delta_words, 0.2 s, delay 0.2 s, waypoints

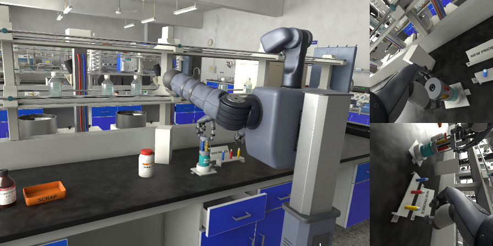R 353 444 1597, -13 82 56, -97 0 -23, 13, tips 15 27 124, 15 66 125, 6 44 75, -10 40 66, -21 39 60. L 132 371 1425, 0 100 0, 70 0 -72, 64, tips 15 -7 125, 23 -87 126, 6 -86 126, -10 -40 63, -21 -38 57. Base. Camera 1372, 1 21 98, 100 -5 0

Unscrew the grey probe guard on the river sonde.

R right 0 tipaway 0 close 1i499500500m500500500r500500499l500500500 L left 1 up 1 away 1 cw 27 open 1t500500500i500499500m500500500r500500501l500500500 B500500500
